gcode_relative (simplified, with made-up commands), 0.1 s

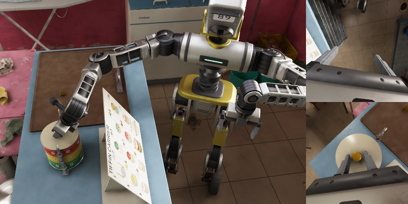R 507 -537 181, -6 -50 -86, -99 11 0, 40. L 379 137 265, 0 0 -100, 0 100 0, 110. Base. Camera 1174 2 1189, -67 -16 -73, -26 96 3

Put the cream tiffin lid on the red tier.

T1 G91 G1 X-3.0 Y0.3 Z12.3
